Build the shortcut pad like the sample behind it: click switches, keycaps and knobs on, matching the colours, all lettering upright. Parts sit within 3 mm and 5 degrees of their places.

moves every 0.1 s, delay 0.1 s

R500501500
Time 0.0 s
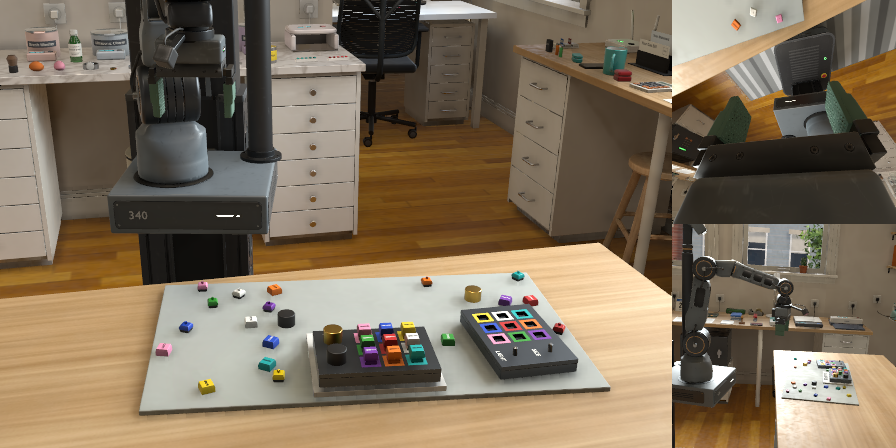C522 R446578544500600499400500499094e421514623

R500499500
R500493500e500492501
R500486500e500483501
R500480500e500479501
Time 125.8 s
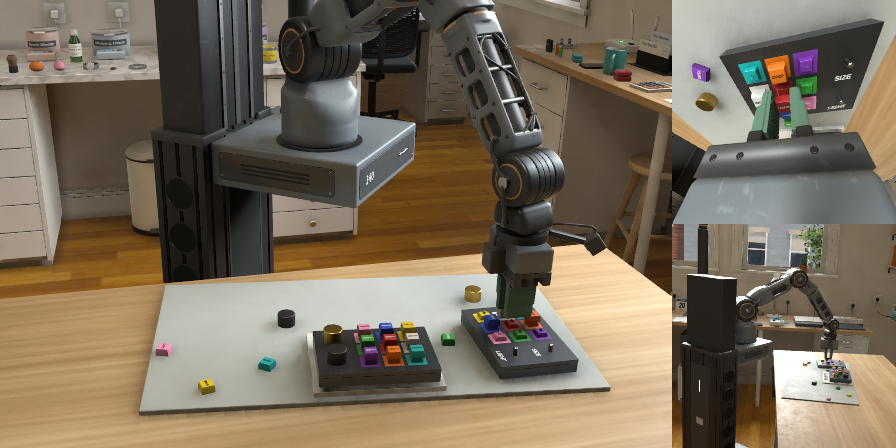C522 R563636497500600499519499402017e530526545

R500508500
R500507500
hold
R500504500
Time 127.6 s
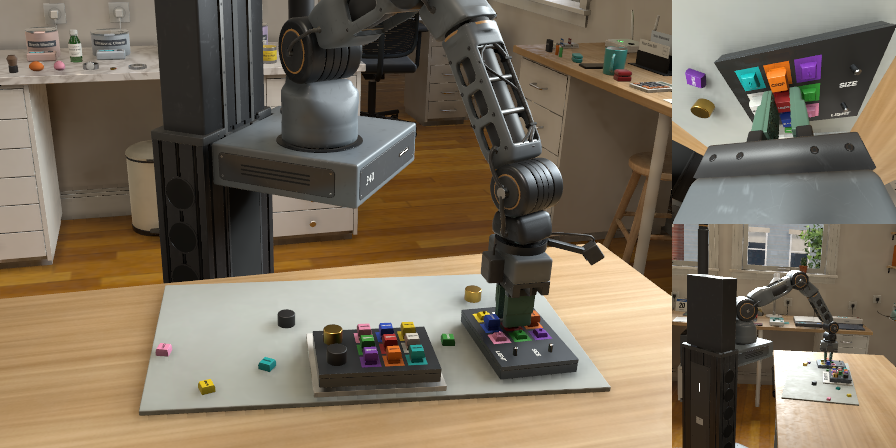C522 R563639497501600499519499402017e531528545

hold
R500498499500500500510
R500498499500500500503
hold
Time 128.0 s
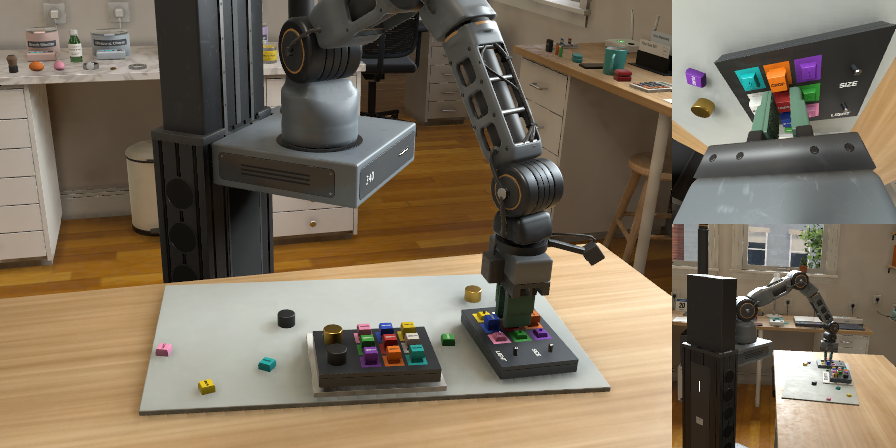C522 R563638497500600500519500402017e531528545

hold
hold
hold
hold
R500502501
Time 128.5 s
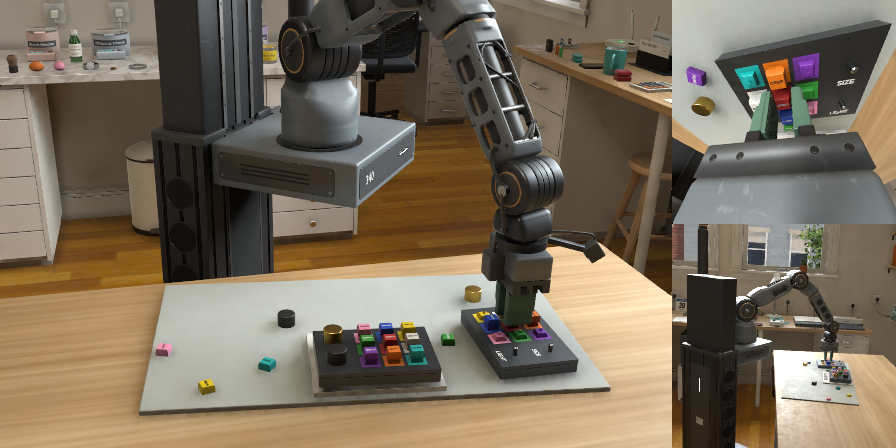C522 R563638497500600500519500402020e531527545

R499500501
R498493500
R494485498500501500510
R480481495500504500500
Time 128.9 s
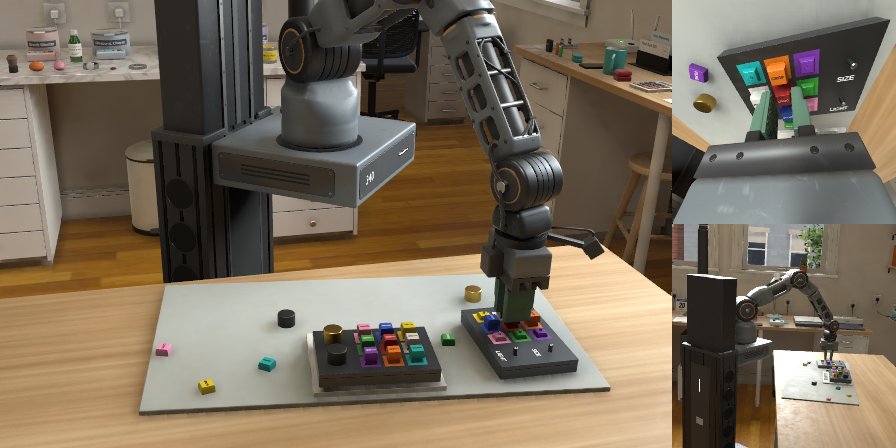C522 R561634497500600500519500402020e529525546

R463483491500508500500
R450489488500510500500
R443494486500512500500
R441498486500513501500
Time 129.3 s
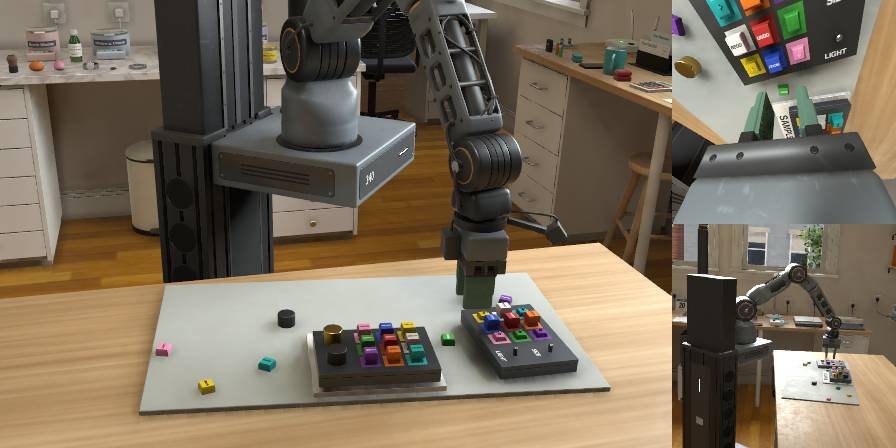C522 R541628492501600499504499400030e518518545

R440500486500513501500
R440501486500512500500
R440502485500512500500
R440502485500513501500
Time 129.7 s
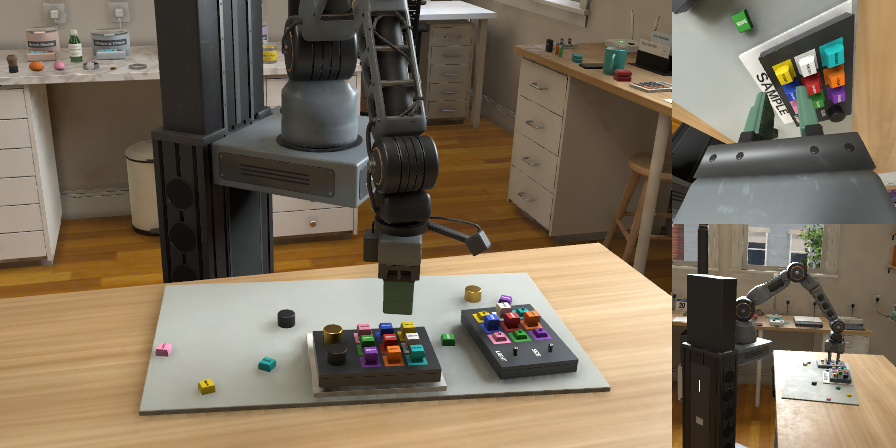C522 R514628486501600499485500401030e504516541

R440503486500513501500
R441506486500512500500
R443511486500512500500
R452518488500510501500
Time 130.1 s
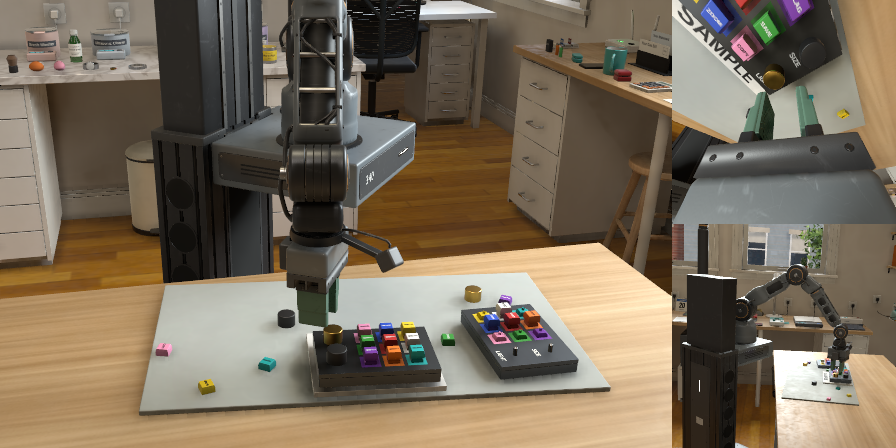C522 R488630480501600500466500406030e490520538

R465523492500507501500
R480523495500504501500
R491519497499502501500
R498512499499501500500
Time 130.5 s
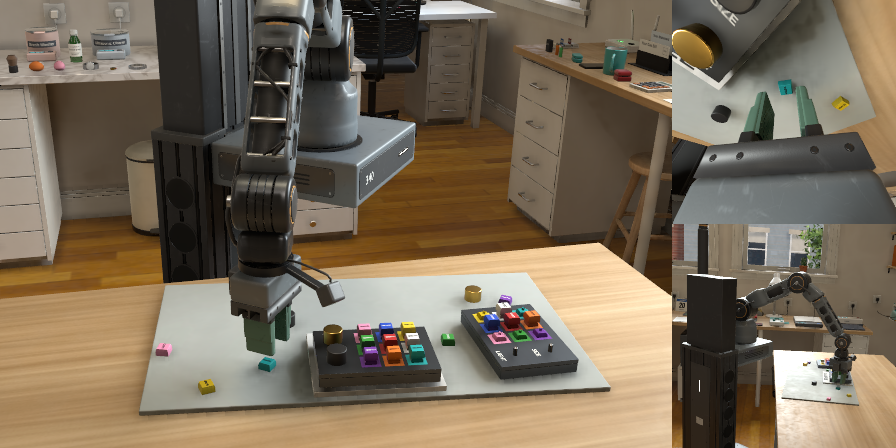C522 R477639477500600500459500409030e484528533

R500506500
hold
R500502500
hold
hold
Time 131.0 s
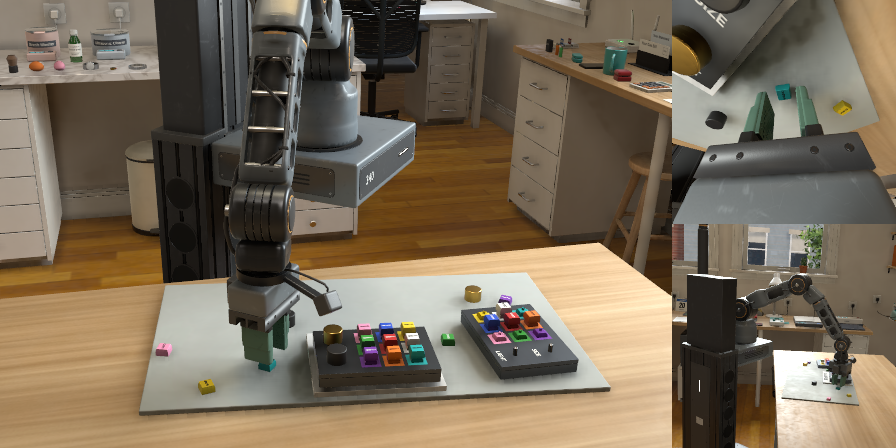C522 R477641477500600499459499409030e484529533

hold
R501507500
R501513499
R500513499
R500509500
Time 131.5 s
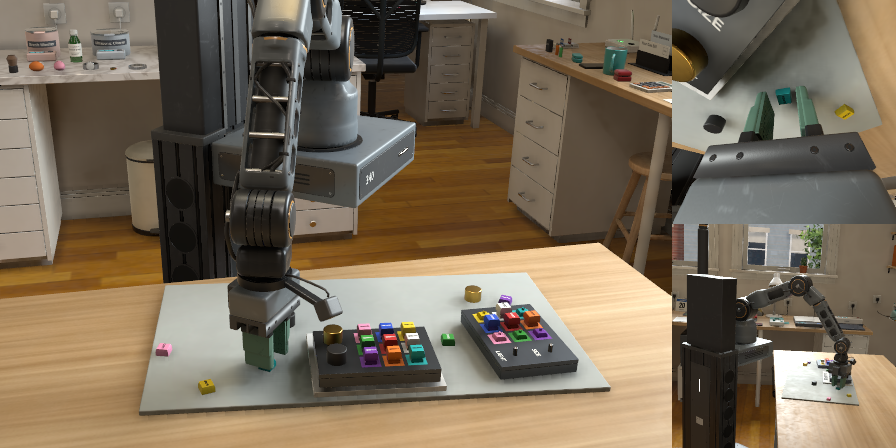C522 R477644477500600499459499409030e484531532

R500505501
hold
hold
R500501500500500500470
hold
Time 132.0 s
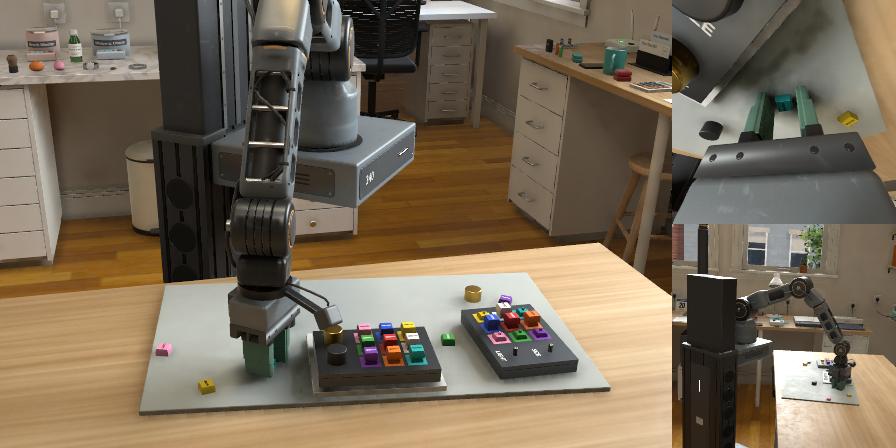C522 R477646477500600499459499409030e484532531

hold
hold
hold
hold
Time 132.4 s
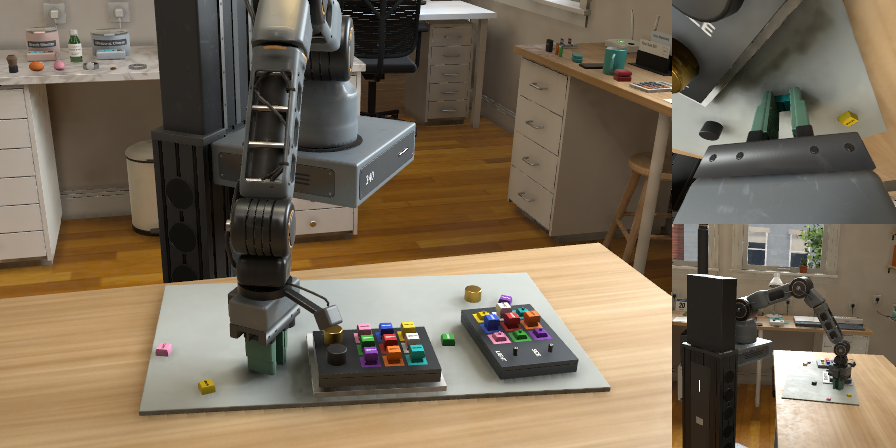C522 R477646477500600499459499409017e484532531

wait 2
R501492500
R503482501500501500500
R511471504500503500500
R521465507501506500500
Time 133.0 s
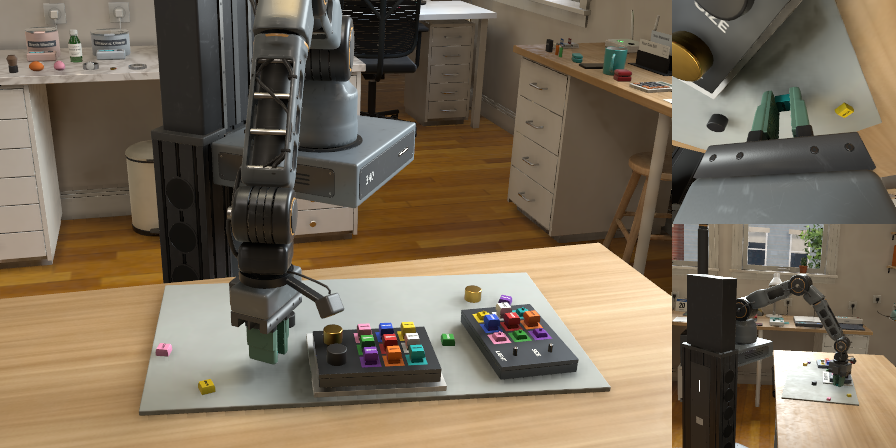C522 R479638478500600499457499410017e485526534

R535469511501511500500
R547477515500514500500
R554487517500516500500
R557495518501517500500
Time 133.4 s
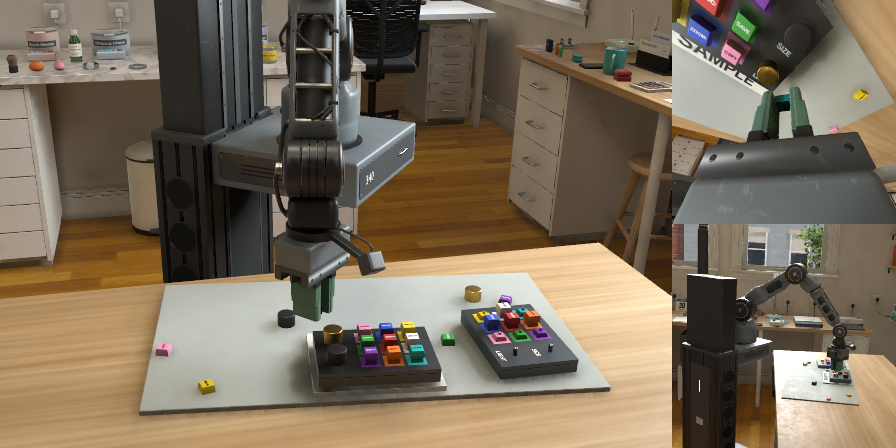C522 R499627484500600499440499420017e496516541

R557500518501517500500
R558501519500517499500
R557501519500517499500
R557501518500517499500
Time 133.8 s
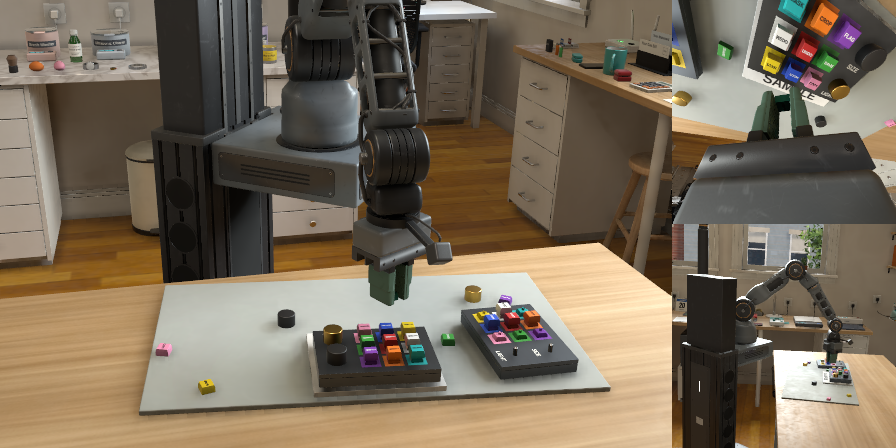C522 R524626492500600500421500439017e509513545

R558502518500518500500
R558502518500518500500
R558504518500517499500
R556506517500516499500
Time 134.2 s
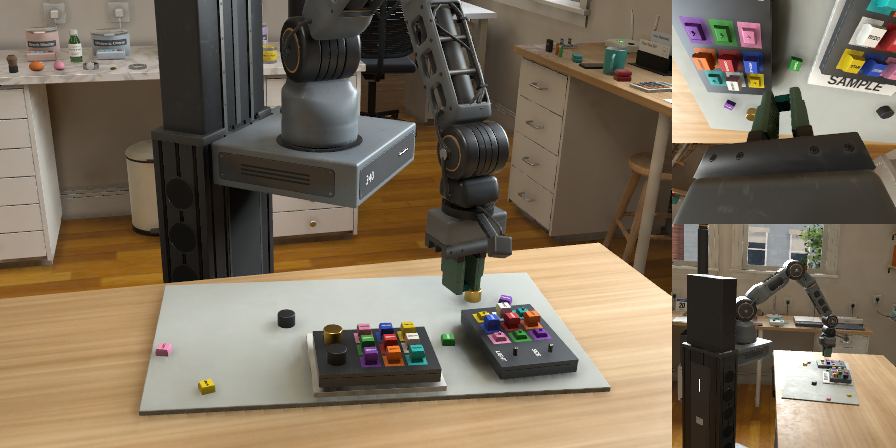C522 R550627500500600499408500462017e522515549

R548511516500515499500
R538515512500512499500
R525517508500508499500
R514516504501504500500
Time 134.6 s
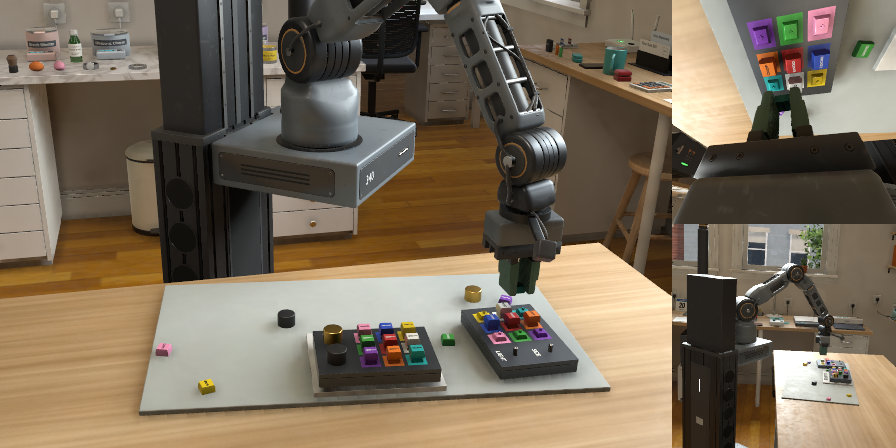C522 R567632506500600499402500479017e532521551

R505511501
R501506500
hold
hold
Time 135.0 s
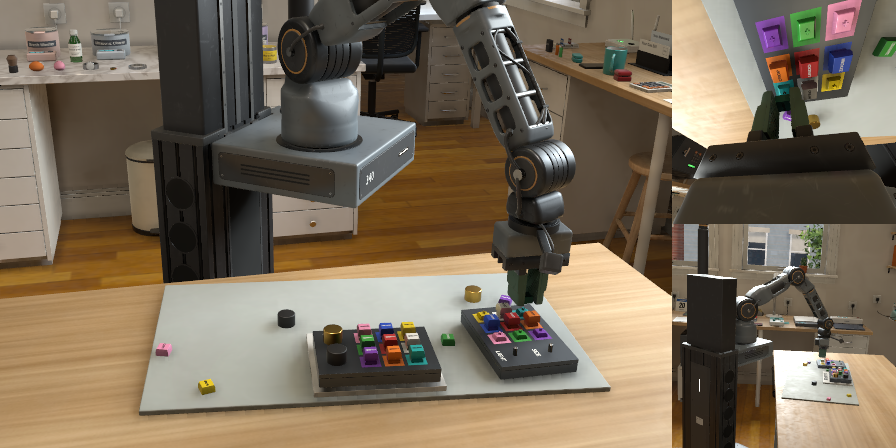C522 R569635506500600500402500480017e534523550

hold
R500505500
R500508500499501500500
R500508500
R500506500
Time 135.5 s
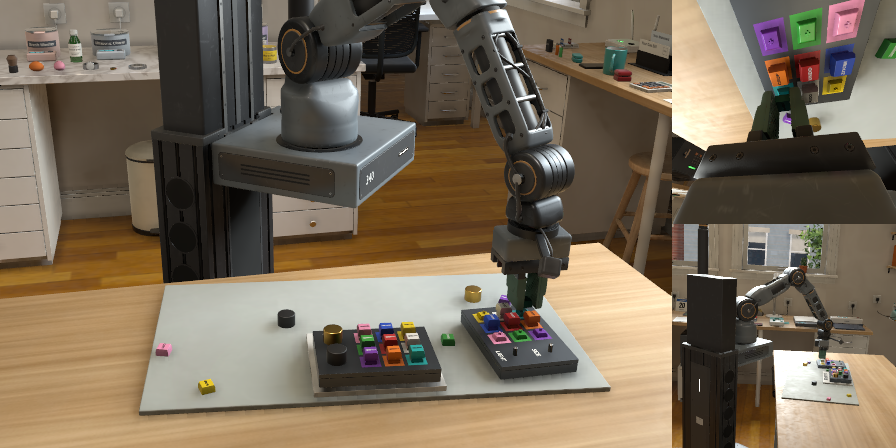C522 R569637506500600499402500481017e534524549

R500505500
R500504500
hold
R500502500
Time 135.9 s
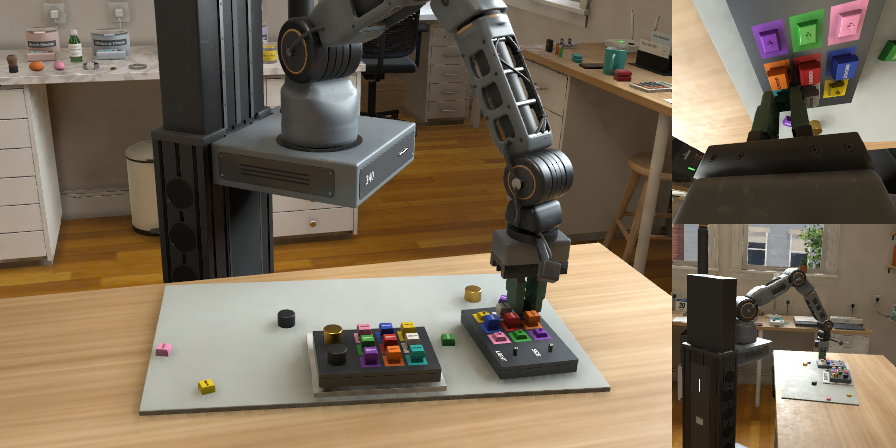C522 R569638506500600499402500481017e535525549

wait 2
R500507500
R500511500
R500513500
R500513500
R500507500
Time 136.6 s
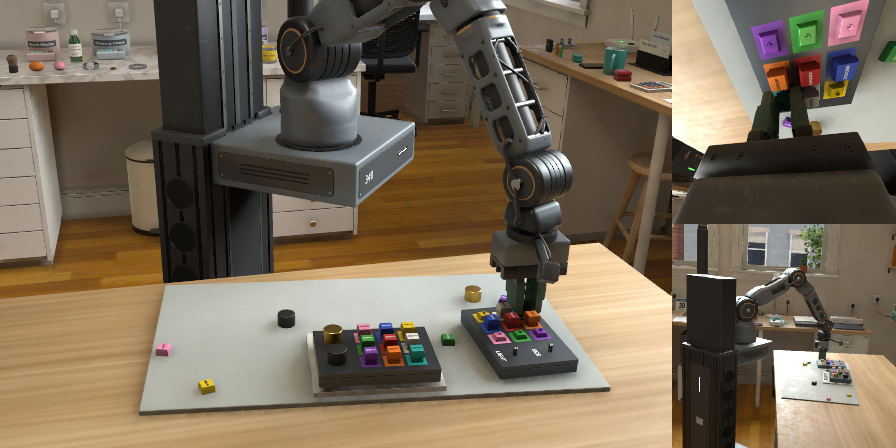C522 R568638506501600499402500481017e535526549

R500501500
R500499500
hold
R500498500
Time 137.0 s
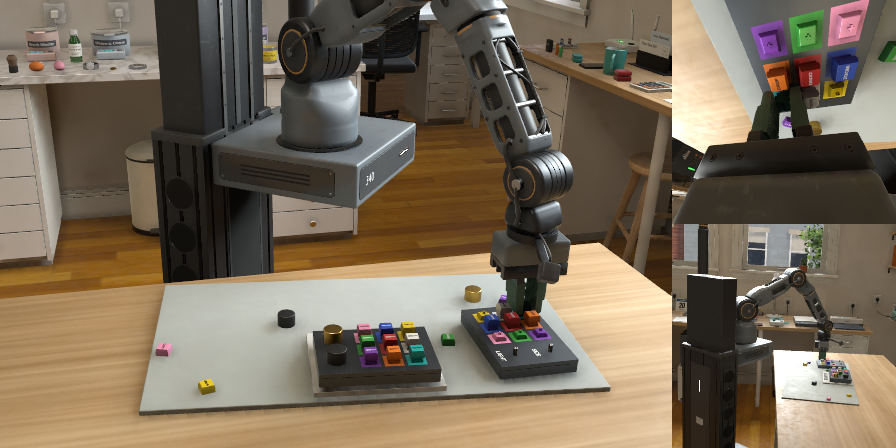C522 R568638506500600499402500481017e534525549

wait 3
R501499500500500500510
R501499500500500500503
hold
hold
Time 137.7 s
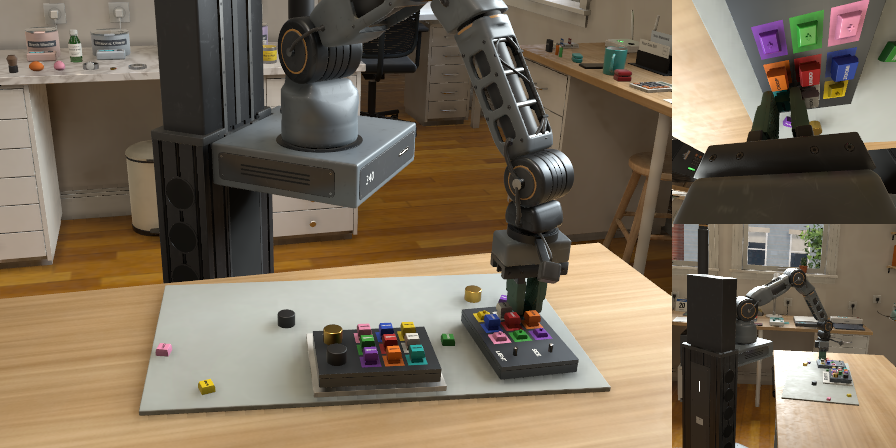C522 R569638506500600499402500481017e535525549

hold
R499502501
hold
hold
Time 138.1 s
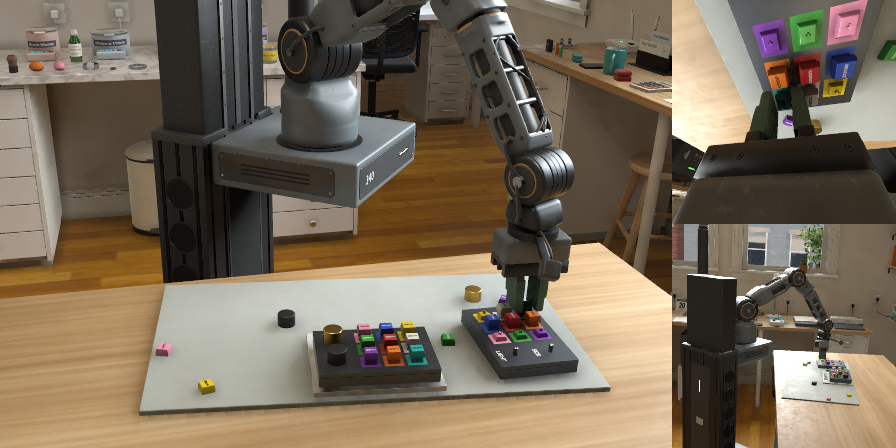C522 R569638506500600499402500481020e534525549

hold
R500495501500498500500
R500490504500494500510
R499490510500486500500
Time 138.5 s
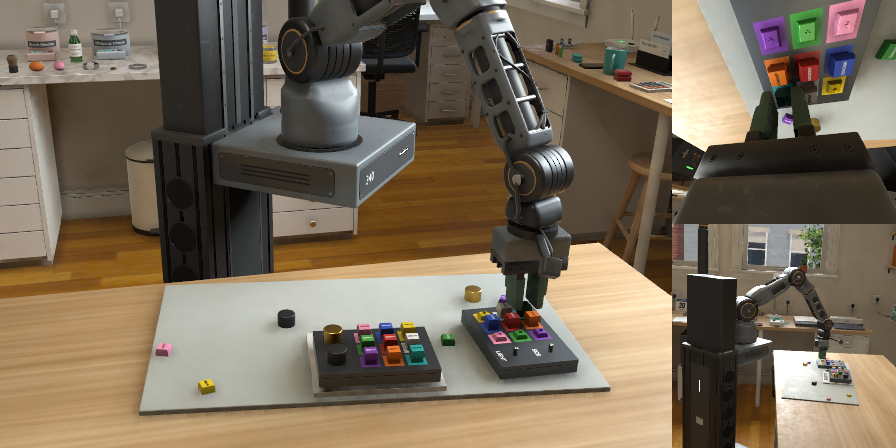C522 R569635507500600499403500477020e534523550

R498495515500478500500
R497498518500472500500
R497500520500469500500
R497502521500468500500
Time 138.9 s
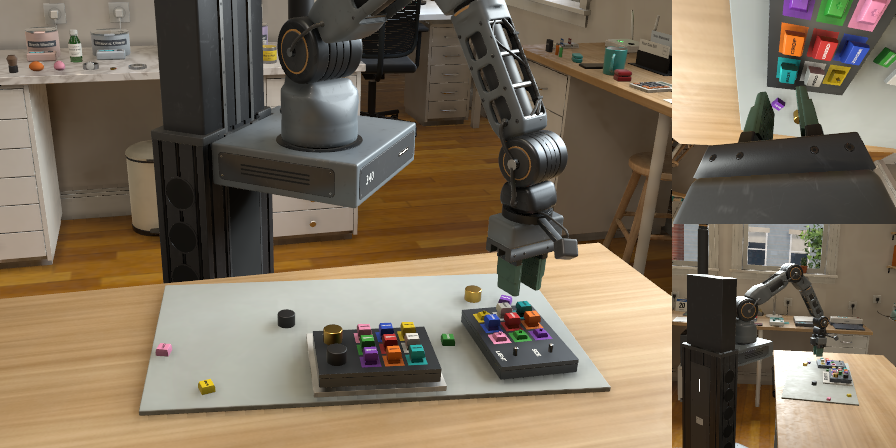C522 R567633514501600499420500440030e533518554

R497505521501469500500
R498508519501472500500
R498512515500477500500
R499515510500485500500
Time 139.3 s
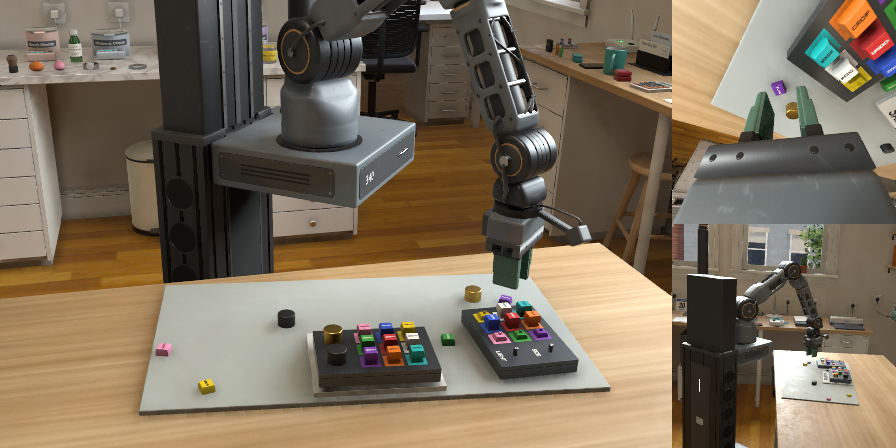C522 R567636523501600500452500413030e535517556

R499515506500492500500
R500511502500496500500
R500506501
hold
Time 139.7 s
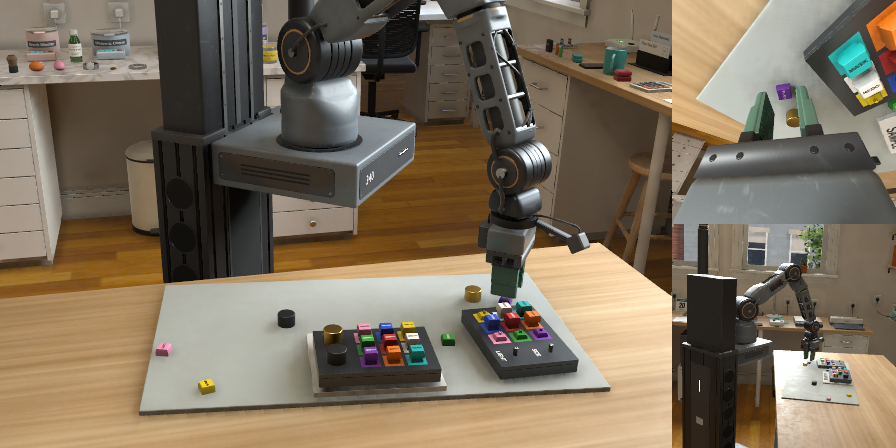C522 R566641524500600500459500409030e537520555

hold
hold
R500507499
R500513499
R500513500
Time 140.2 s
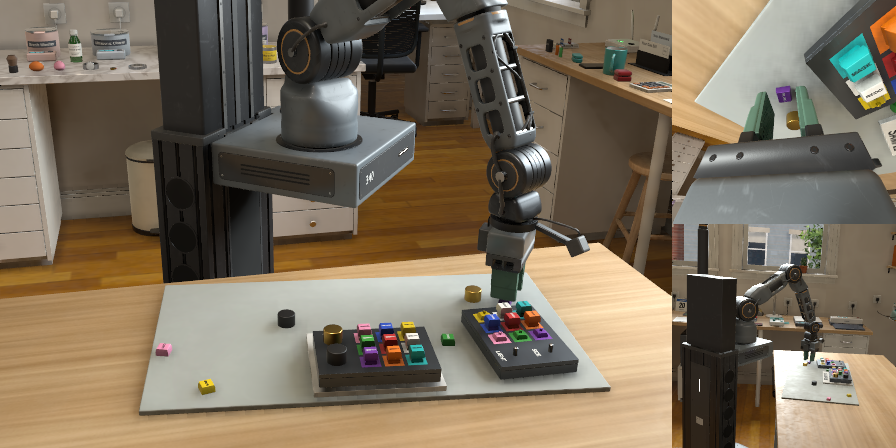C522 R566643524501600500459500409030e537522554

R500509500
R500505500
hold
hold
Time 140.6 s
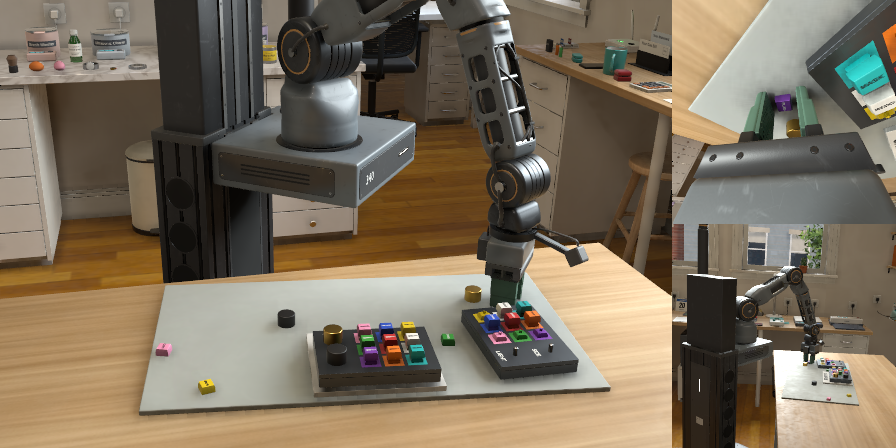C522 R566646524501600500459500409030e538523554

R500501500500500500470
hold
hold
hold
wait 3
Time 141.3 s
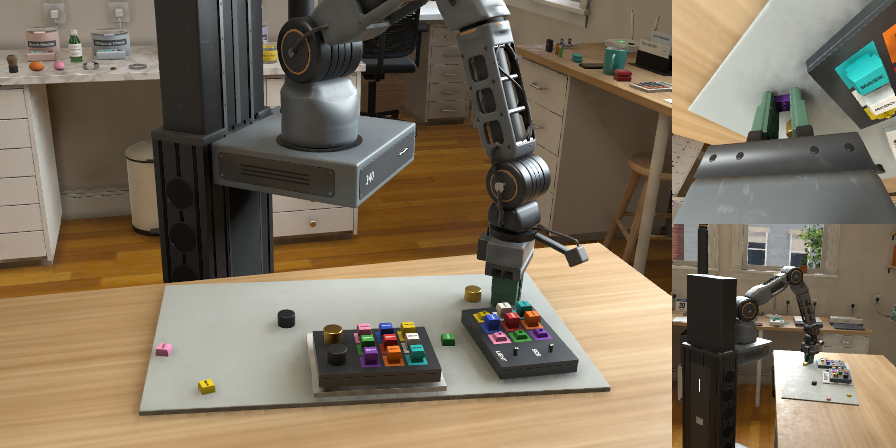C522 R566646524501600500459500409017e538523554

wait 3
R500492500500499500500
R500483498500496500500
R501477493500487500500
R502475487500477500500
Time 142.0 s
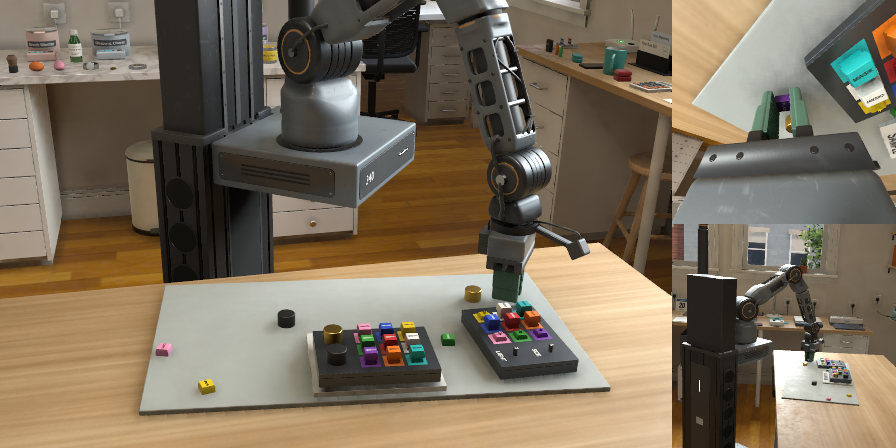C522 R566640523501600500464500407017e536519556

R502479483500469500500
R503486482500465500500
R504492481500464500500
R503495481500464500500
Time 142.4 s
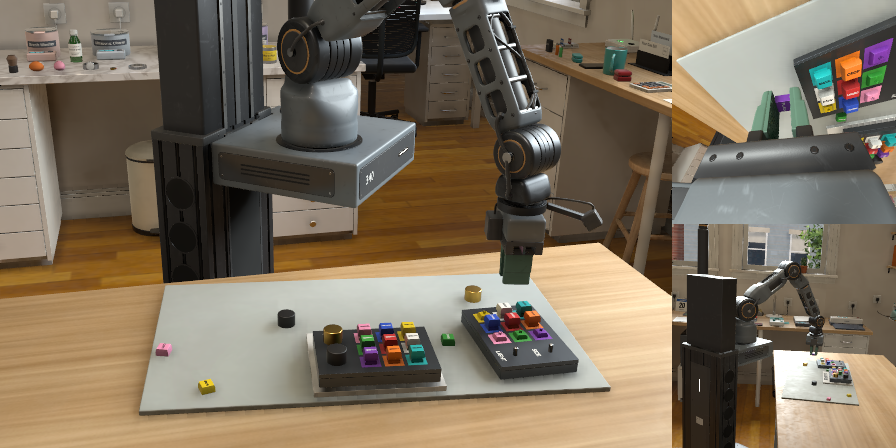C522 R568632516501600500511500401017e533517555

R503498481499464500500
R503499481499464500500
R503500481500464500500
R503502481500464500500
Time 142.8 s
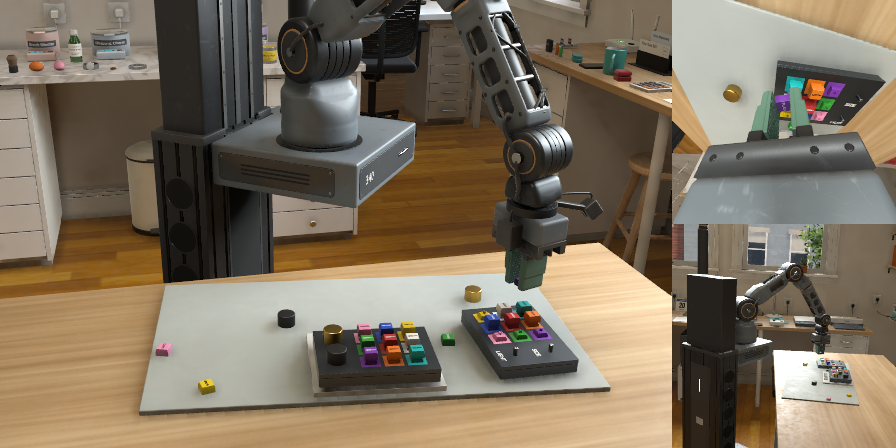C522 R569630508500600500562499421017e533520552

R503502481499464500500
R503502482499464500500
R504503481500464500500
R503505481500464500500
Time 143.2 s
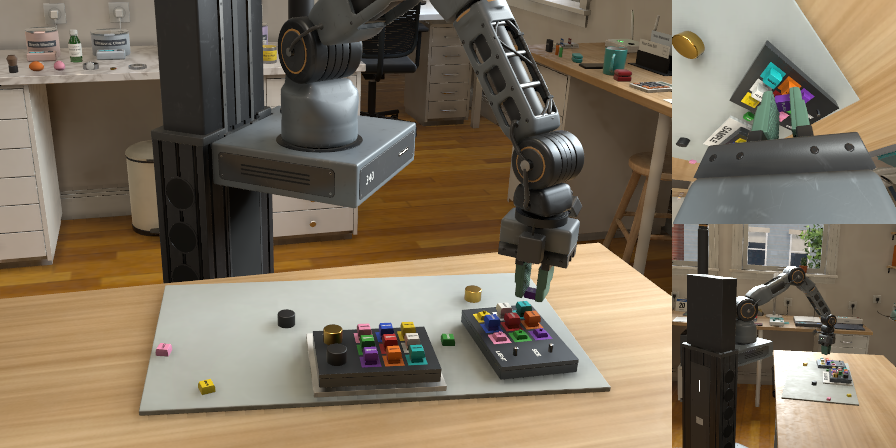C522 R570631499500600499594499466017e533525548

R503506484500468500500
R502506487500474500500
R502507490500481500500
R501507493500487500500
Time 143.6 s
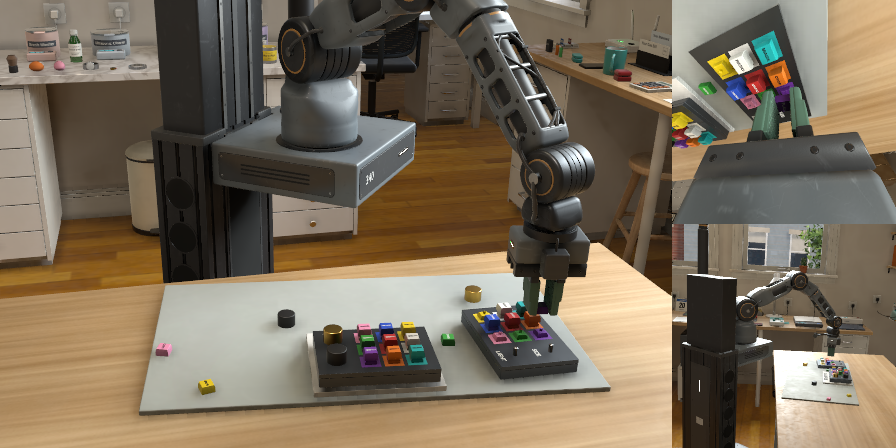C522 R571633492500600500600500510017e533530545

R501506496499493500500
R500504499
R500503500
R500502500
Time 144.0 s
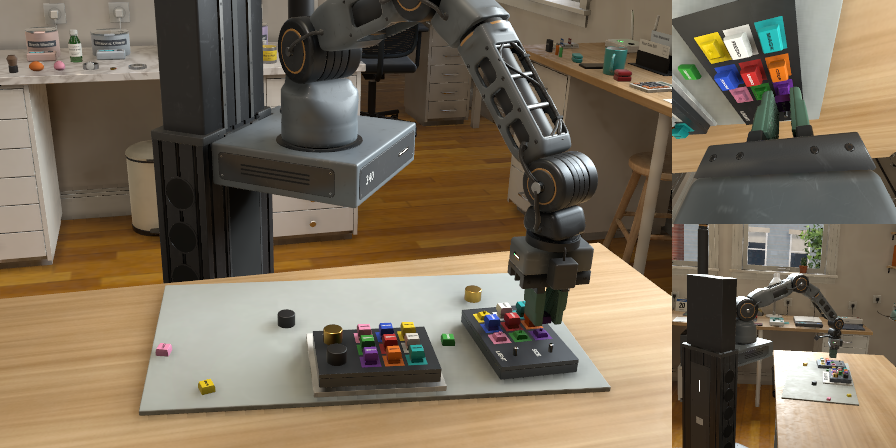C522 R571635491500600499598500519017e534532544

R500501500501500500500
hold
hold
hold
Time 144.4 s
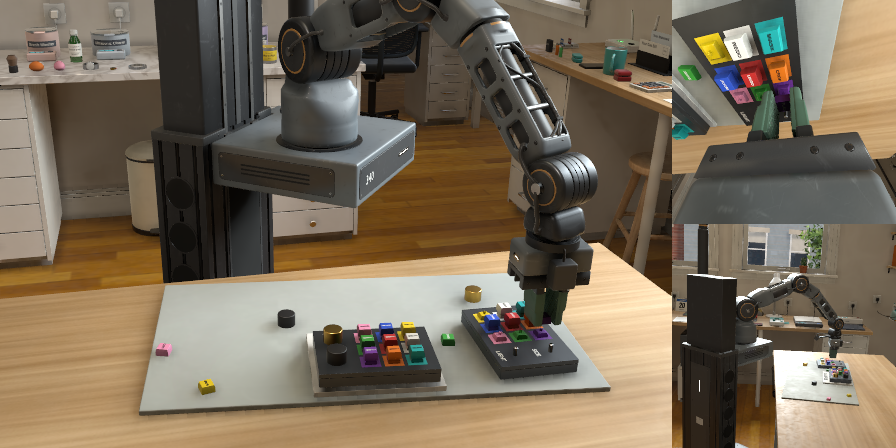C522 R571635491500600500598500519017e534532544

R500505500
R500509500
R500509500
R500506500
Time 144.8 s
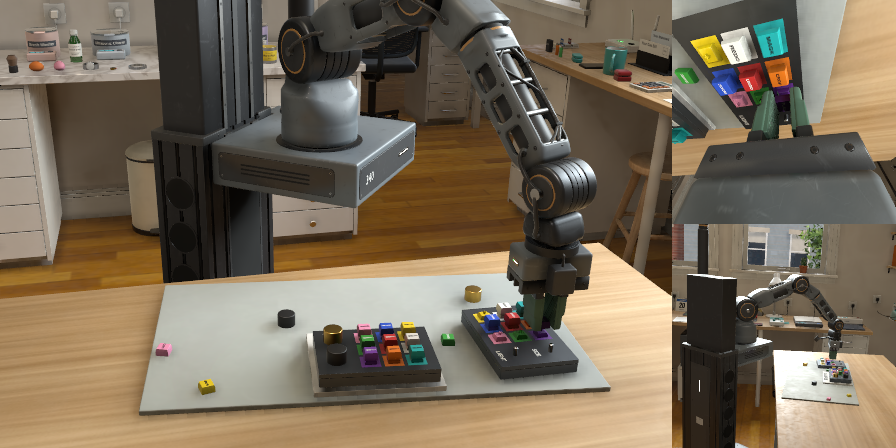C522 R571637491500600500598500519017e534533543

R500505500
R500504500
hold
hold
R500507500
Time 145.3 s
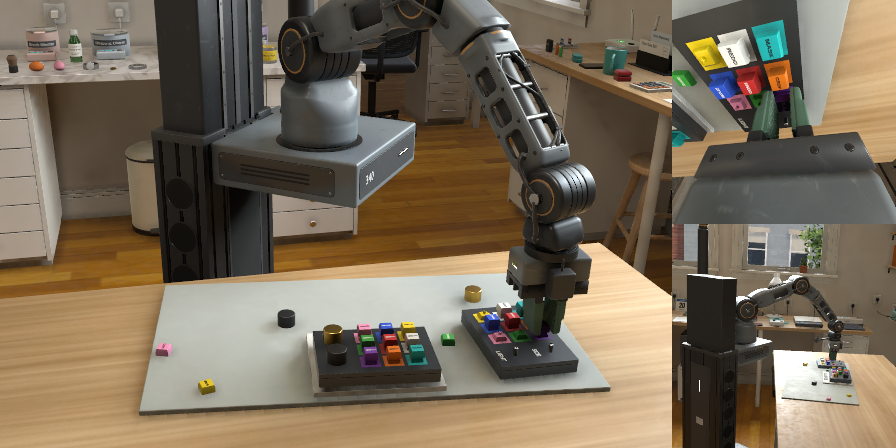C522 R571638491500600499598500519017e534534543

R500512500
R500514500
hold
R500507500
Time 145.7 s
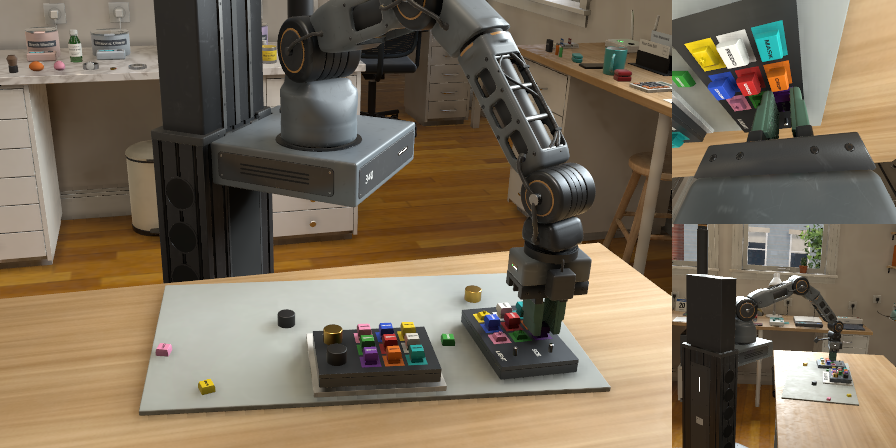C522 R571638491500600499598500519017e534535543

R500501500
R500499500
hold
hold
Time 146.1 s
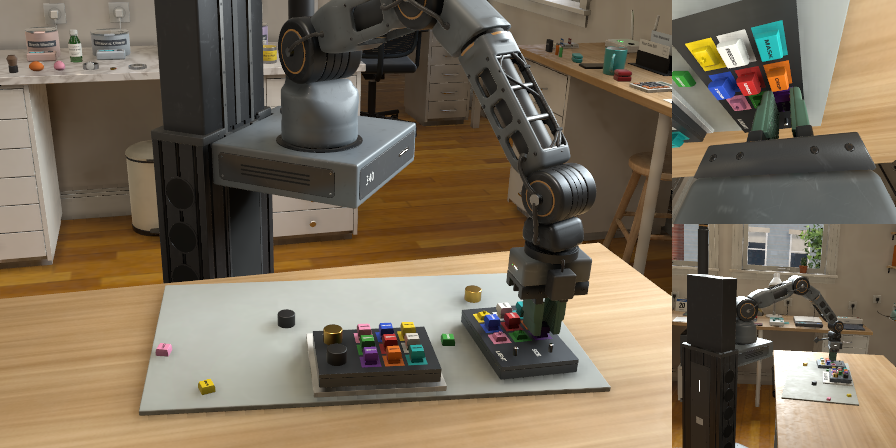C522 R571638491500600500598500519017e534534543

hold
hold
R500499500500500500510
R500499500500500500503
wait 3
